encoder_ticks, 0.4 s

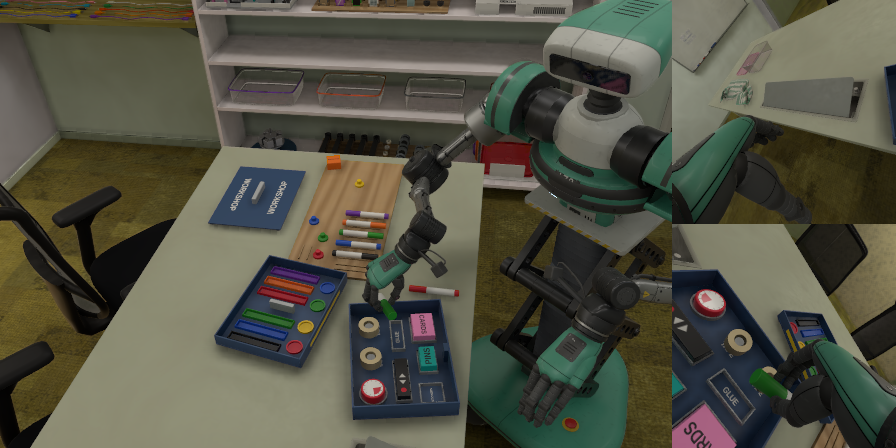R joints 41 32 -45 107 12 -96 60, 527 -161 96, -3 -8 -100, 94 -33 0, 16, tips 15 30 124, 24 61 126, 6 60 125, -10 43 56, -22 42 51. L joints 71 68 -56 109 61 -72 39, 552 294 246, 1 0 -100, -100 0 -1, 96, tips 15 12 123, 21 -106 124, 4 -106 125, -13 -107 122, -28 -104 102. Torso joints 248. Base. Camera 1216 642 1196, -45 -63 -63, -78 62 -6
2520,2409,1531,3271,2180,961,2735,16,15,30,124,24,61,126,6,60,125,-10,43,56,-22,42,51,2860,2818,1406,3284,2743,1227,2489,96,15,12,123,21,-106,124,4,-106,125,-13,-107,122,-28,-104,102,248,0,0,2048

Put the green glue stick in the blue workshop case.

2554,2280,1484,3168,2080,829,2855,1,17,44,120,22,51,123,6,55,123,-11,43,56,-21,42,51,2861,2818,1406,3284,2744,1227,2489,96,15,12,123,21,-106,124,4,-106,125,-13,-107,122,-28,-104,102,248,0,0,2048
